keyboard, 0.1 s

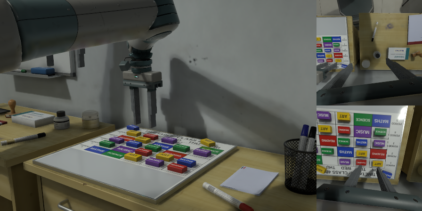R -52 300 1116, 2 100 2, -75 0 66, 57. L -322 114 1227, 0 100 0, -88 0 48, 128. Base. Camera 1107, -1 22 98, 100 3 0

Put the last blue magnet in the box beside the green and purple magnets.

R> a11 f3 w19 i1 e3 l1 L> w1
